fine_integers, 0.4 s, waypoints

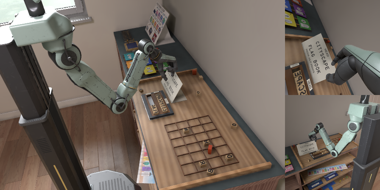R 582 192 1018, 11 -19 -97, 85 53 -1, 21, tips 20 28 149, 20 84 150, 8 53 89, -13 48 79. Base. Camera 280 -1024 1802, 9 81 -58, 98 -19 -12
58195,19229,101811,14233,25742,-1710,2149,1989,2793,14877,1978,8450,14986,835,5254,8901,-1349,4843,7933,0,0,0

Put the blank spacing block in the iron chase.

67216,24273,102178,8167,26342,-1586,2149,1978,2818,14874,1970,8408,14984,829,5297,8867,-1353,4863,7868,2,-1,-2
